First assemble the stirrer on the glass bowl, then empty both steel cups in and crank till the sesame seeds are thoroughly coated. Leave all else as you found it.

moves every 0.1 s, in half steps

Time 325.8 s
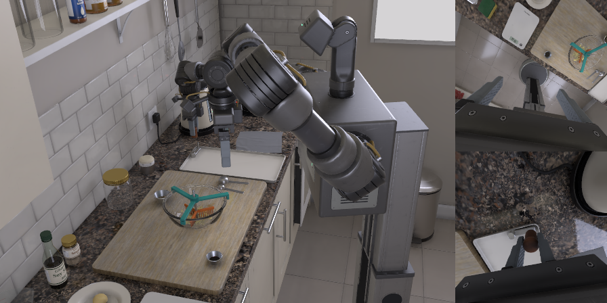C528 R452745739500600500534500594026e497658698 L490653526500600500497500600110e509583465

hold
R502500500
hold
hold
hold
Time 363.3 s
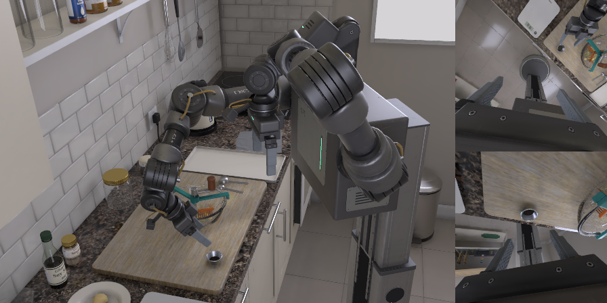C528 R471735550556581518470500595074e462646585 L512653513500600500480500598110e535579452

hold
hold
hold
hold
hold
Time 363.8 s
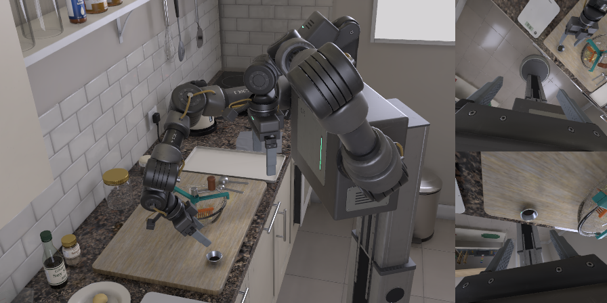C528 R471735550556581518470500595074e462646585 L512653514500600500480500598110e535579452

hold
hold
hold
hold
hold
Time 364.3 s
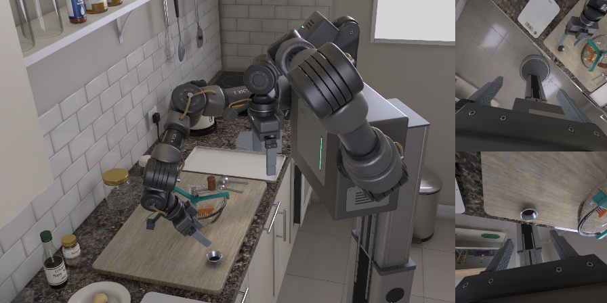C528 R471735550556581518470500595074e462646585 L512653514500600500480500598110e535579452

hold
hold
hold
hold
hold
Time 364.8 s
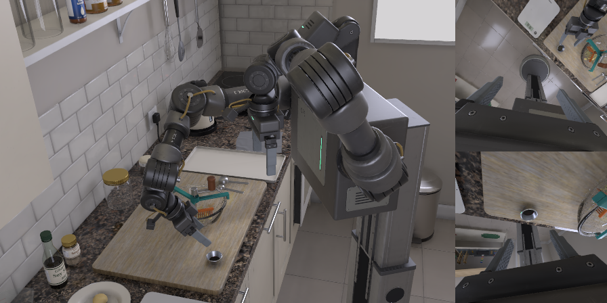C528 R471735550556581518470500595074e462646585 L512653514500600500480500598110e535579452

hold
R506516500
R512534503
R516546503
R514548505
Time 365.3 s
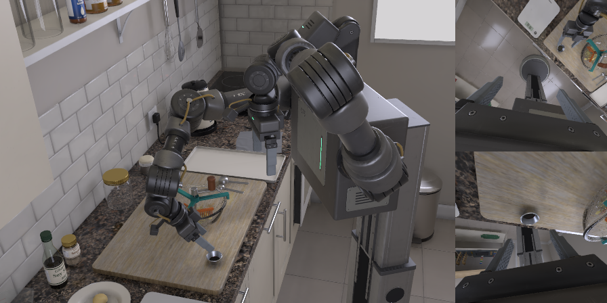C528 R473741551556581518470500595074e462650586 L512653514500600500480500598110e535579452

R516550505
R516552505
R516550503
R516548503
R516546503
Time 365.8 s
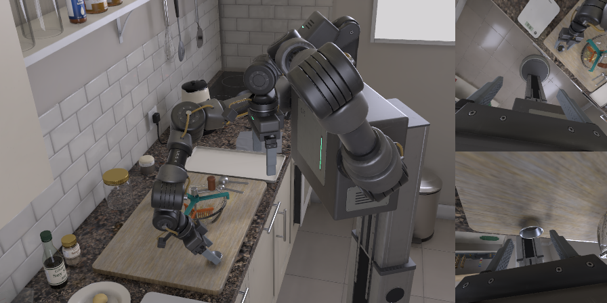C528 R477754552556581518470500595074e462660586 L512653514500600500480500598110e535579452

R512538503
R506522502
hold
hold
R500500500500502500460
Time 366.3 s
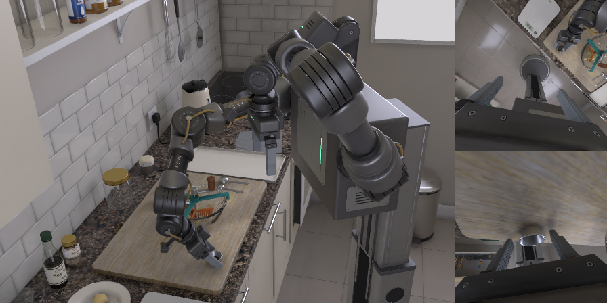C528 R478758552556581518470500595074e462664586 L512653514500600500480500598110e535579452

R500500500500502500460
R500500500500500500460
R500500500500500500460
R500500500500500500490
R500500500500500500490
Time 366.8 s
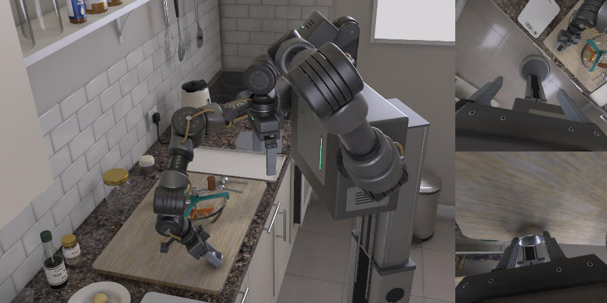C528 R478758552556581517471500596048e462664587 L512653514500600500480500598110e535579452

R500500500500500500490
hold
hold
hold
hold
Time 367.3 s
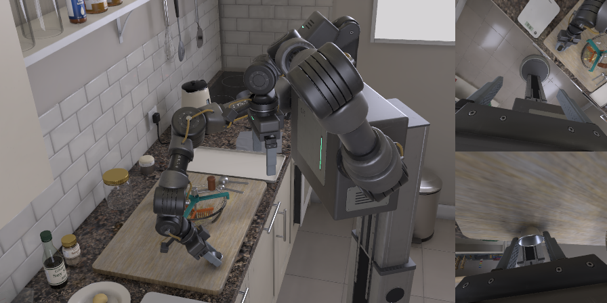C528 R478758552556581517471500596048e462664586 L512653514500600500480500598110e534579452

R502496502
R500478502500498500500
R498456504500494502500e494460505
R491434513498488504500e489436513
R484424525498482504500
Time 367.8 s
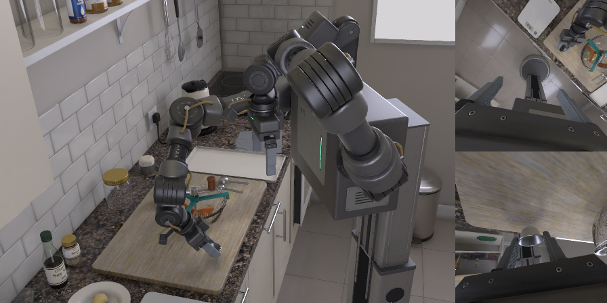C528 R477748554554582519465500594048e461657588 L512653513500600500480500598110e534579452

R471426540498476506500
R462436553498472506500
R453446564498470506500
R448456570498470506500
R446464574497470508500
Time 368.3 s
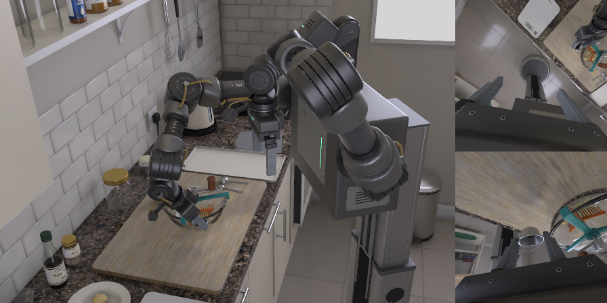C528 R466734568543585529444501583048e459640595 L512653513500600500480500598110e534579452

R446470576495468508500e499448536
R444476576495468508500e501450536
R444482576495468508500e501458536
R442488575493470507500e499466540
R442492575494470505500
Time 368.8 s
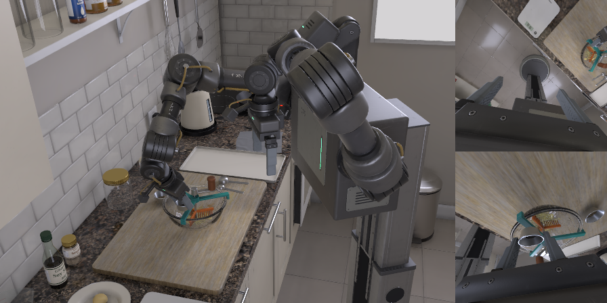C528 R452730587529589534424500565048e459629604 L512653513500600500480500598110e535579452

R442498575496472506500
R446504570496476504500
R457512555496482504500e492510544
R469516540498486504500e491520535
R484514523e495514518
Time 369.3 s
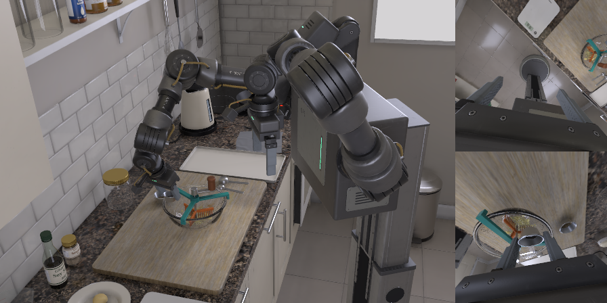C528 R441732601521591535414500551048e457629614 L512653514500600500480500598110e535579452

R495504508500498500500
R500500500
hold
hold
hold
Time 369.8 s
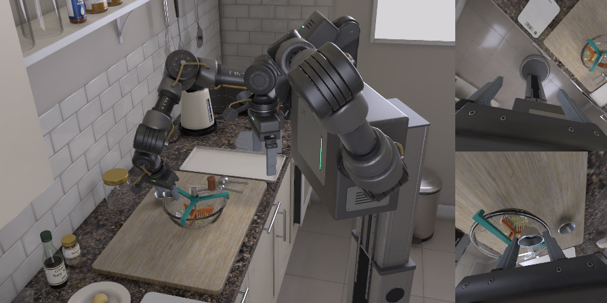C528 R441732601521591535414500551048e457629615 L512653513500600500480500598110e534579452

hold
hold
hold
hold
hold
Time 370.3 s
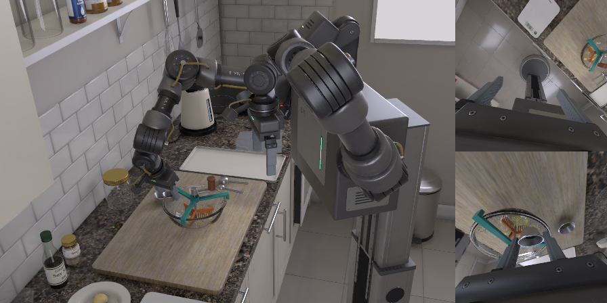C528 R441732601521591535414500551048e457629615 L512653514500600500480500598110e534579452

hold
hold
hold
hold
R502502498496490502500
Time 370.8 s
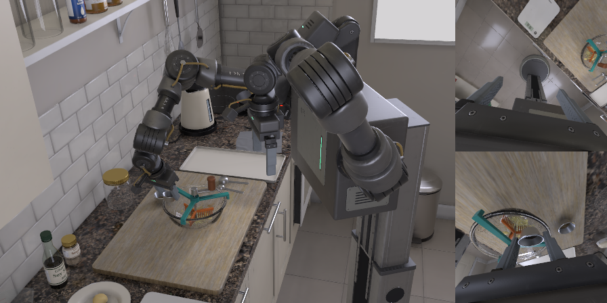C528 R441732601521591535414500550048e457629615 L512653514500600500480500598110e534579452

R504504498492480505500e500496530
R506508499483470507500e498500552
R508512497479462508500e498504570
R508512499473458508500e499510582
R508512499471458508500e503510589
